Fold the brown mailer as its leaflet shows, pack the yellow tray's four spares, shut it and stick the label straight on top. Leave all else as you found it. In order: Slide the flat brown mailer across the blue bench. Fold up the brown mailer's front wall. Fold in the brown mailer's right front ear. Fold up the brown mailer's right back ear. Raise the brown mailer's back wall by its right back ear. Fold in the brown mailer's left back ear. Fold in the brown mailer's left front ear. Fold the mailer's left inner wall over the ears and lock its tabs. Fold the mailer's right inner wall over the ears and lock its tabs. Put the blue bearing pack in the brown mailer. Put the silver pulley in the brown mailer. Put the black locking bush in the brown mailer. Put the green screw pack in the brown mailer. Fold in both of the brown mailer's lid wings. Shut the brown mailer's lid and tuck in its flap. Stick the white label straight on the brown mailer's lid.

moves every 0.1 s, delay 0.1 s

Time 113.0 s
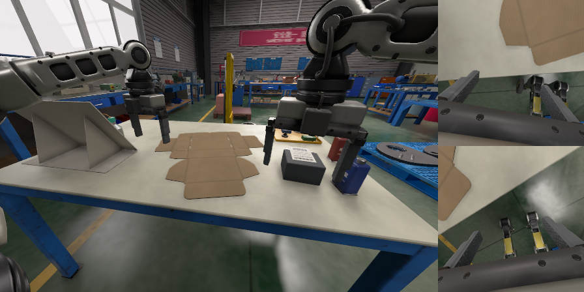C526 R540541303500600500589500454110e588499250 L450544349500600500589500454110e404508297 E527526

hold
R500498500 L500498500
R500492500e500492500 L500492500e500492500
R500484500e500483500 L500484500e500483500
R500477500e500478500 L500477500e500478500
R500474500e499477500 L500473500e501477500
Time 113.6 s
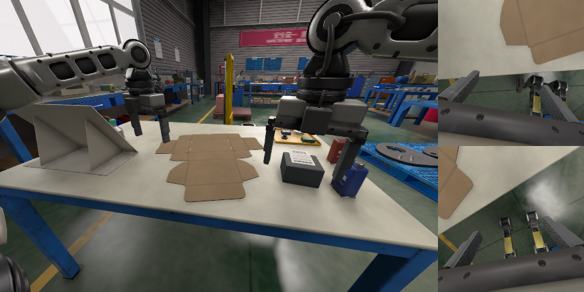C526 R540541303500600500589500454110e588499250 L450543349500600500589500454110e404508297 E527526

R500475500e499477500 L500475500e501477500
R500477500e500478500 L500478500e500478500
R500478500e500478500 L500479500e500478500
R500478500e500478500 L500478500e500478500
R500479500e500478500 L500478500e500479500
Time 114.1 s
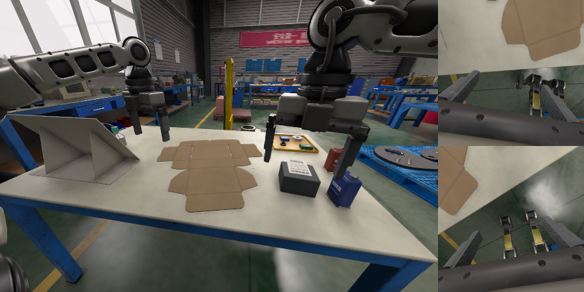C526 R540540303500600500589500454110e588500250 L450542349500600500589500454110e404509297 E527526

R500481500e500479500 L500481500e500480500
R500486500e502482500 L500486500e498482500
R500492500e502489501 L500493500e498489500
hold
hold
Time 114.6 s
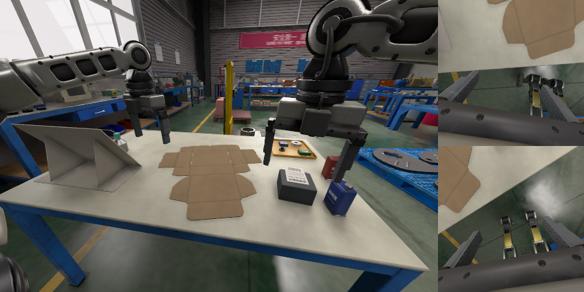C526 R540542303500600500589500454110e588499251 L450544349500600500589500454110e404509297 E527526

R500500500
hold
hold
B500500497
B501500492
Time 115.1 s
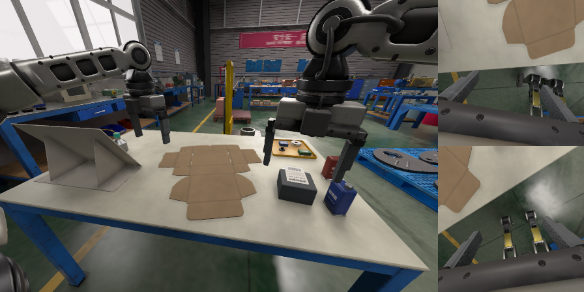C526 R540542303500600500589500454110e588499251 L450544349500600500589500454110e404509297 E527526

B503500485
B504500478
B504500471
R501500500 L501500500 B505500465
B506500459
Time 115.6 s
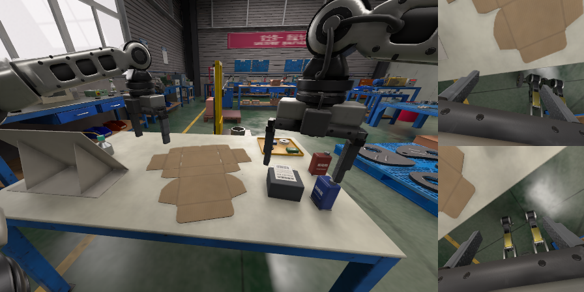C526 R540541303500600500589500454110e588499251 L450544349500600500589500454110e403509295 E527526

B508500452
B508499447
B509499442
L501499500 B510499437
B511500432
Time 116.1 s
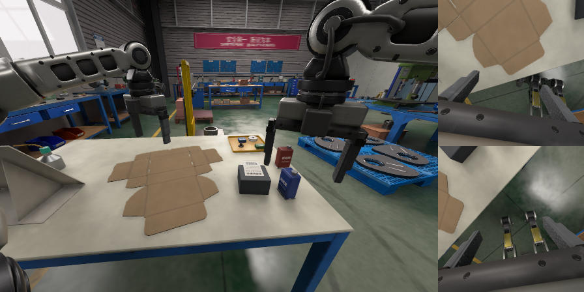C526 R541541303500600500589500454110e587499252 L450544349500600500589500454110e402509294 E527526

R501500500 B511500428
B511499425
B512499422
B512499420
B512499418
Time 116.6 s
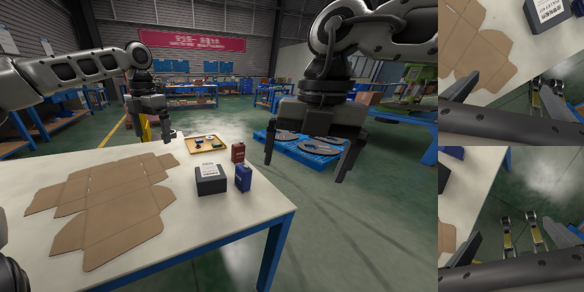C526 R541541303500600500589500454110e589499250 L450544349500600500589500454110e404508297 E527526

L500500500 B513499416
B513499415
R500500500 B513499415
B513499416
B513499417
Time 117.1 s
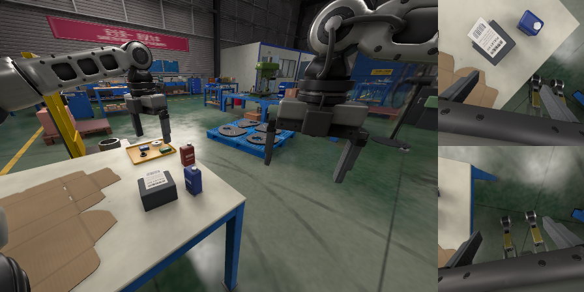C526 R541541303500600500589500454110e587499253 L450544349500600500589500454110e401508293 E527526

B513499418
B512499420
B512499423
B511499426
B511499430
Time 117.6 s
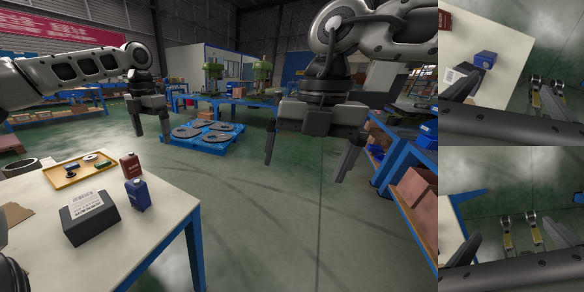C526 R541541303500600500589500454110e589499250 L450544349500600500589500454110e404508297 E527526

B510499434
B509500438
B508500443
L499500499 B508500449
B507500455
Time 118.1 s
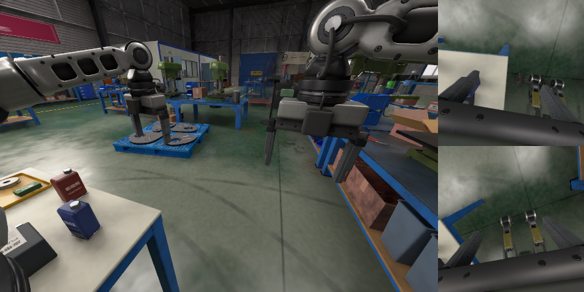C526 R541541303500600500589500454110e588499252 L450544349500600500589500454110e403508295 E527526

B506500460
R499500500 B505499466
B504499473
L499500500 B503500480
R499500500 B502501487
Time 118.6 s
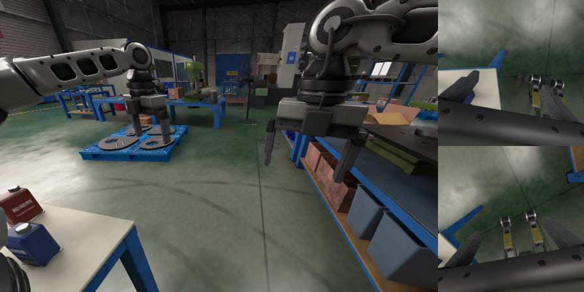C526 R541542303500600500589500454110e588499250 L450544349500600500589500454110e404509297 E527526

B501500494
hold
hold
hold
hold
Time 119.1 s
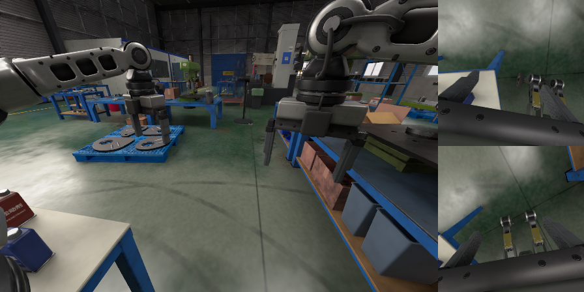C526 R540542303500600500589500454110e588499250 L450544349500600500589500454110e404509297 E527526

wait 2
B502500502
B506500504
B510500507
B513500510
B517500513
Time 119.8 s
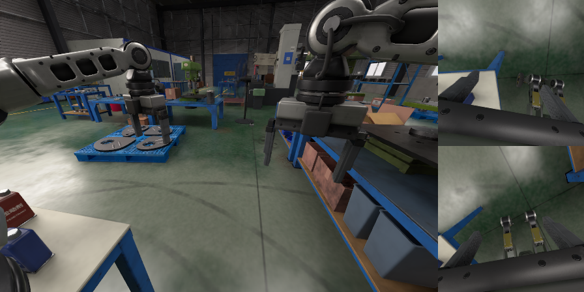C526 R540541303500600500589500454110e588499251 L450544349500600500589500454110e404509297 E527526

B520500515
B524501517
B527501520
B531501522
B534500525
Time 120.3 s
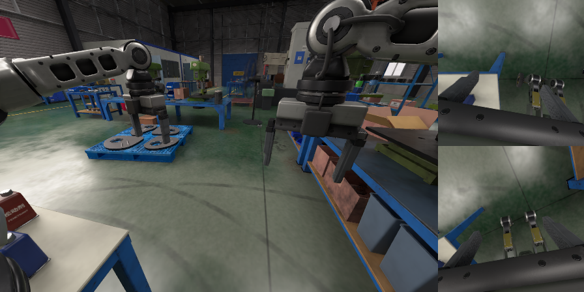C526 R541541303500600500589500454110e589499253 L450544349500600500589500454110e404509298 E527526

L500500500 B537501527
B540501530
R499500501 B543501532
B546501534
L500500500 B549502536
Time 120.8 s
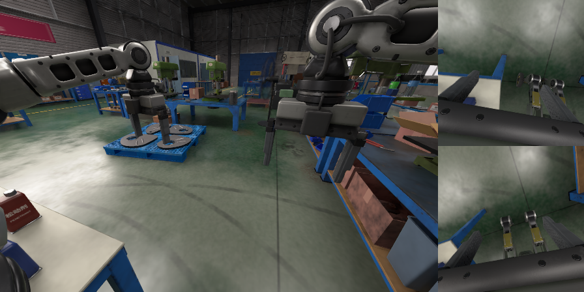C526 R540541303500600500589500454110e588499251 L450544349500600500589500454110e404509297 E527526

B552502538
B555502540
B557502542
B559503544
B562503546
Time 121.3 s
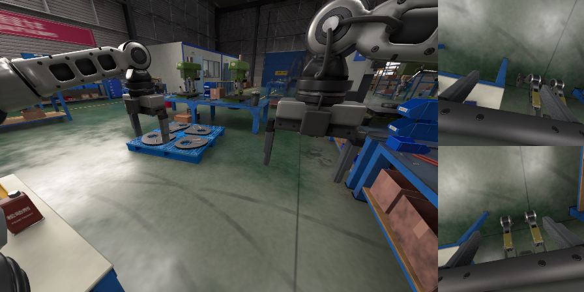C526 R540541303500600500589500454110e588499251 L450544349500600500589500454110e404509297 E527526

B564503547
B566503548
B567503550
R499500500 B569503551
L499501500 B570503552
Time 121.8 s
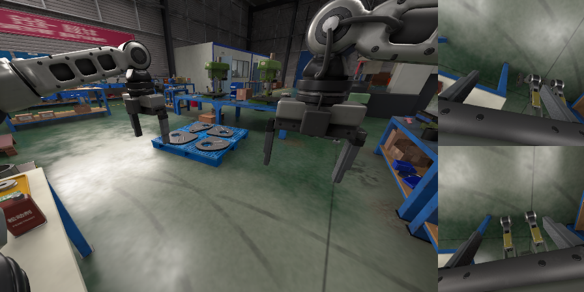C526 R540541303500600500589500454110e588499251 L450544349500600500589500454110e404509297 E527526

B572503553
B573504554
B574504555
B575504555
B575504555
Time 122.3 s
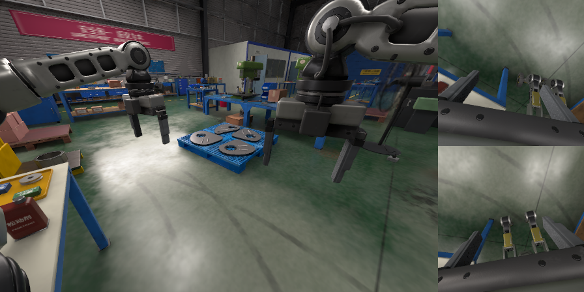C526 R540541303500600500589500454110e588499251 L450544349500600500589500454110e403509297 E527526

B576504556
B576504557
B576504557
B576504556
B576504556
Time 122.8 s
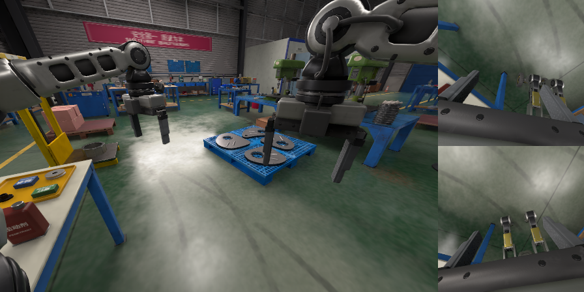C526 R540541303500600500589500454110e589499256 L450544349500600500589500454110e404509298 E527526

B576504556
B575503555
B574503555
B574504554
B573504554
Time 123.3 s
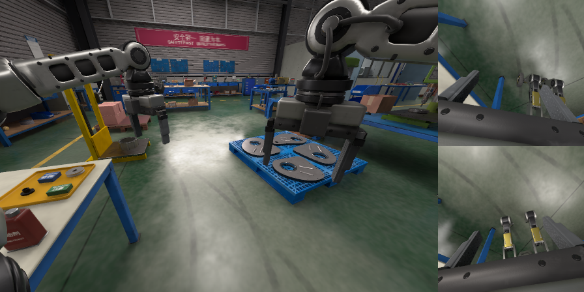C526 R540541303500600500589500454110e588499251 L450544349500600500589500454110e403509297 E527526

B571503553
B570503552
B568503550
L500500501 B567503549
B565503548
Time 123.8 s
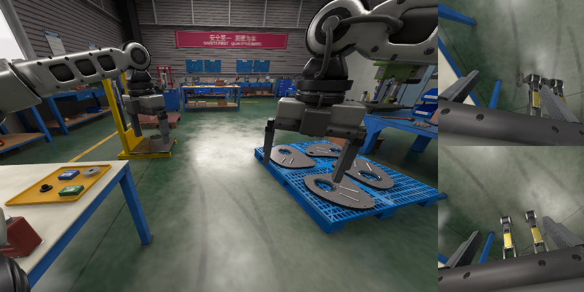C526 R540541303500600500589500454110e588499251 L450544349500600500589500454110e403509297 E527526

B563503546
B560503545
B558502543
B556502541
B554502539
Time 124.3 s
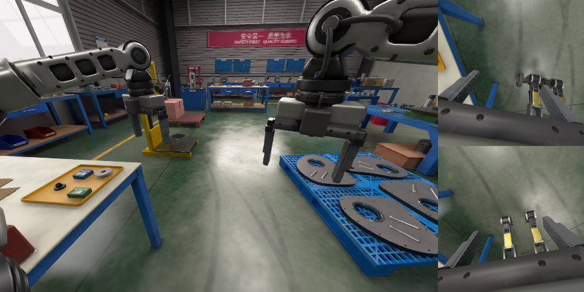C526 R540541303500600500589500454110e588499251 L450544349500600500589500454110e404509297 E527526

B551502538
B548501536
B545501533
B542501531
L500500500 B539501529
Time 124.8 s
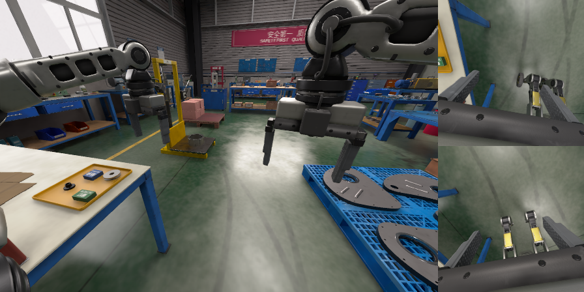C526 R540541303500600500589500454110e588499254 L450544349500600500589500454110e404509298 E527526

B535501526
B532501524
B529501521
L500500500 B526500519
B522500516
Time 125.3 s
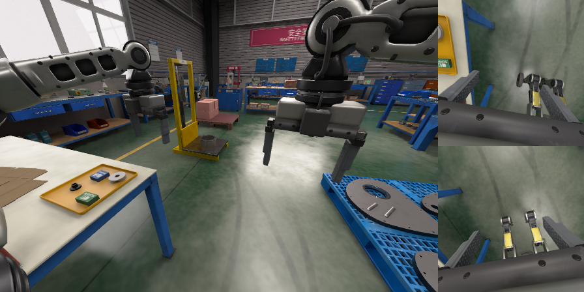C526 R540541303500600500589500454110e588499252 L450544349500600500589500454110e404509297 E527526

R501500499 B519500514
B515500511
L501500500 B512500509
B508500506
B504500503
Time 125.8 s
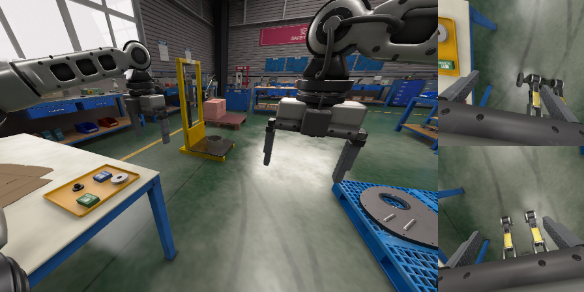C526 R540542303500600500589500454110e588499251 L450544349500600500589500454110e404509297 E527526

hold
hold
hold
hold
hold
B501500501
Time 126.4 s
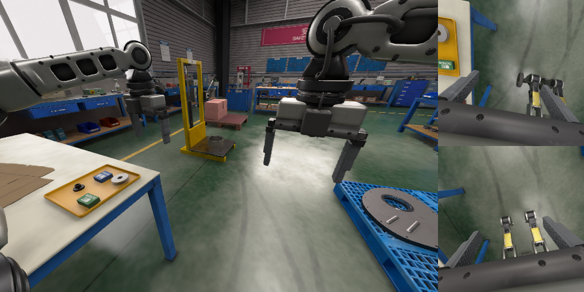C526 R540542303500600500589500454110e588499250 L450544349500600500589500454110e404509297 E527526

B504500502
B508500504
B512500506
B515500507
B518500509
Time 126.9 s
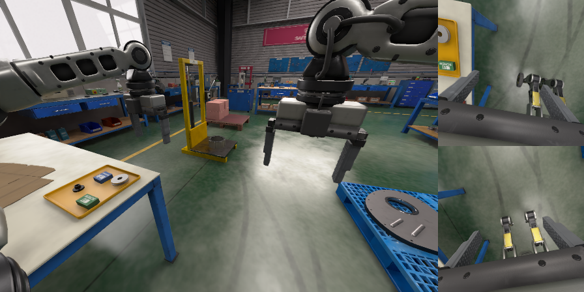C526 R540542303500600500589500454110e588499251 L450544349500600500589500454110e404509297 E527526

B521500511
B524500513
B527501514
B531501515
B534501517
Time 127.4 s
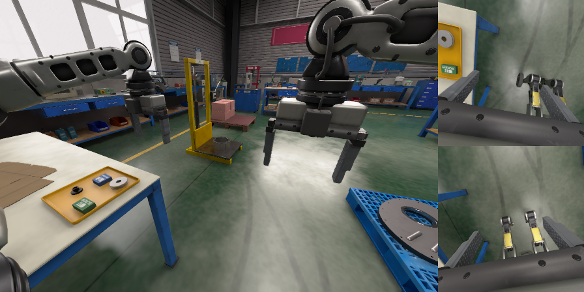C526 R540542303500600500589500454110e588499249 L450544349500600500589500454110e404509296 E527526

B537500519
B539500521
B542501522
B545501523
B548501524
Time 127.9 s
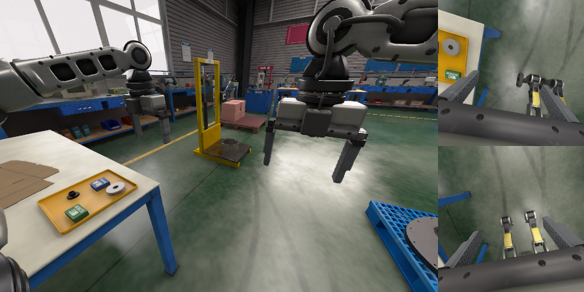C526 R540541303500600500589500454110e588499251 L450544349500600500589500454110e404509297 E527526

L500500500 B551501526
B553502527
B555502529
B557502530
B560501531
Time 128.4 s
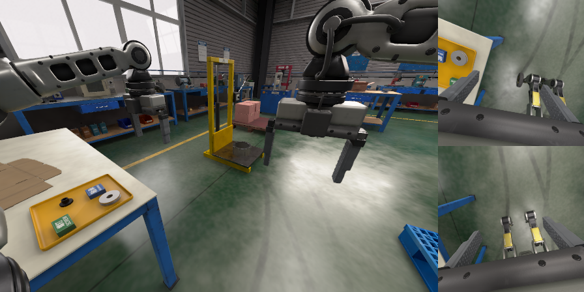C526 R540542303500600500589500454110e587499247 L450544349500600500589500454110e404509295 E527526

B562501531
B564502532
B565502534
R499500501 B567502535
B569502535
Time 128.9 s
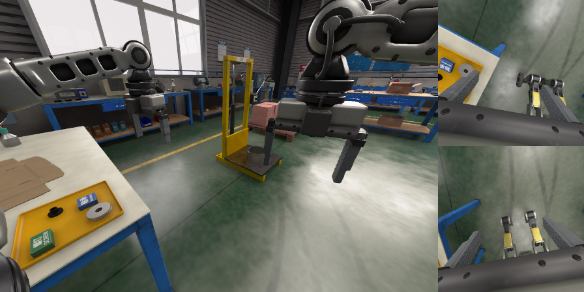C526 R540541303500600500589500454110e588499251 L450544349500600500589500454110e404509297 E527526

B571503536
B572503537
B573503538
B573502538
B574502538
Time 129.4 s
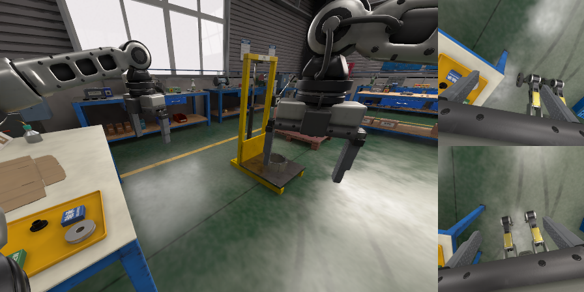C526 R540542303500600500589500454110e587499246 L450544349500600500589500454110e403509295 E527526

L499500500 B575503538
B576503539
B577503540
B577503540
B577503539
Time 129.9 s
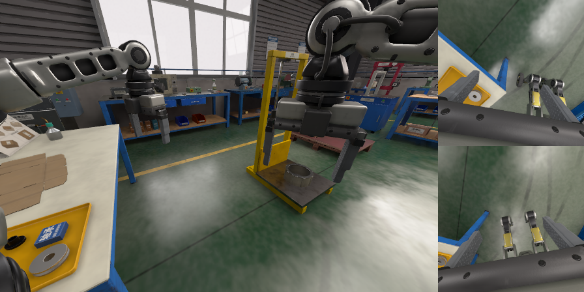C526 R540542303500600500589500454110e588499251 L450544349500600500589500454110e404509297 E527526

B576502539
B576502539
B576503539
B576503539
B575503539
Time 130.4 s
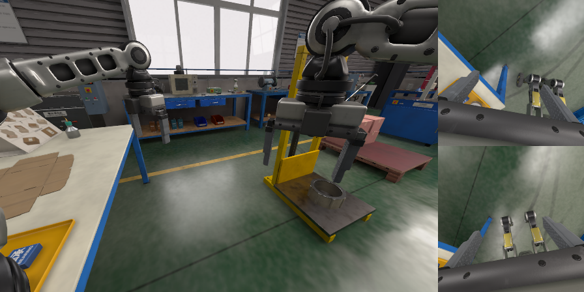C526 R540542303500600500589500454110e588499251 L450544349500600500589500454110e404509297 E527526

B575503539
B574502538
B573502537
B571502536
B570503536
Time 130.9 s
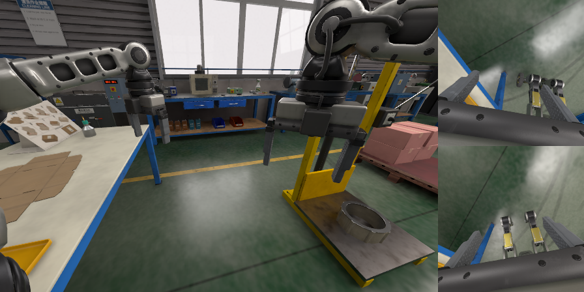C526 R540542303500600500589500454110e588499251 L450544349500600500589500454110e404509297 E527526

B568503536
B567502535
B565501533
B564502532
B562502532
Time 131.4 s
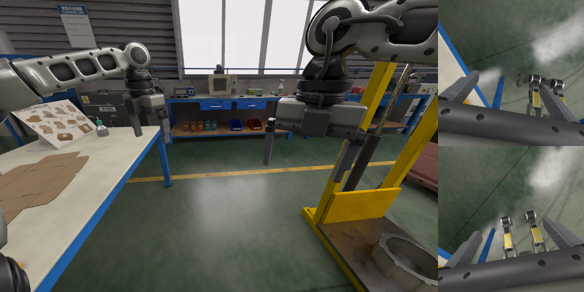C526 R540542303500600500589500454110e588499251 L450544349500600500589500454110e404509297 E527526

B560502531
B557501529
R500500499 B555501528
B553501527
B550502526
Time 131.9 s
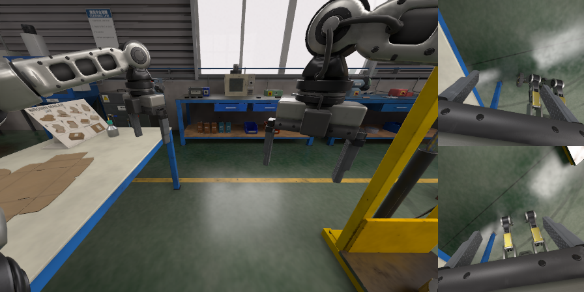C526 R540542303500600500589500454110e587499247 L450544349500600500589500454110e403509295 E527526

B547501525
L500500500 B545501523
B542501521
B539501520
B536500519
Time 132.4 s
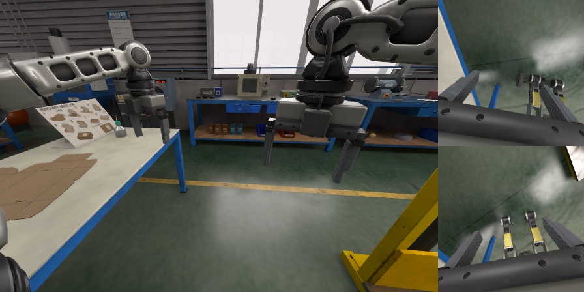C526 R540542303500600500589500454110e588499250 L450544349500600500589500454110e404509297 E527526

L501500499 B533500517
B530501515
L500500500 B527501514
B524500513
B521500511
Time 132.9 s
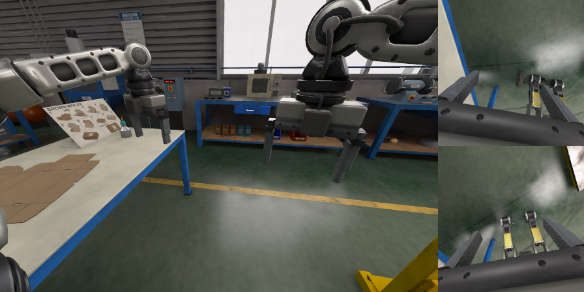C526 R540542303500600500589500454110e588499249 L450544349500600500589500454110e404509296 E527526

B518500509
B514500507
B511500505
B507500504
B504500502
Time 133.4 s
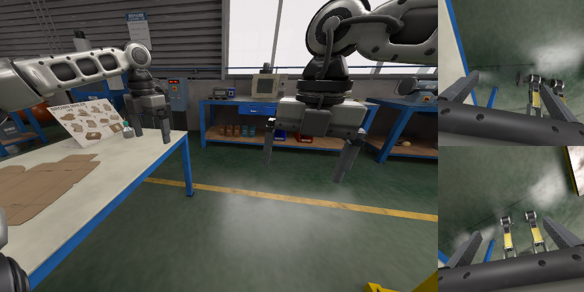C526 R540542303500600500589500454110e588499250 L450544349500600500589500454110e404509297 E527526

hold
hold
hold
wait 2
B502500503
B505500509
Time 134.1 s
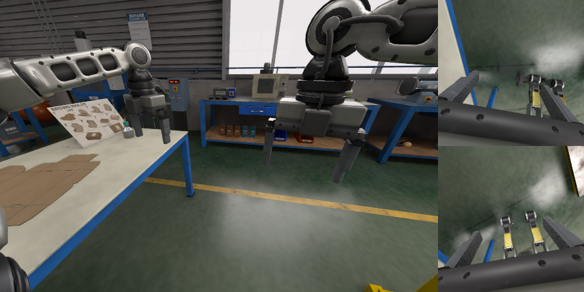C526 R540542303500600500589500454110e588499251 L450544349500600500589500454110e404509297 E527526

B509500515
B513500522
B516500529
L499500500 B520501535
R499500500 B524501541
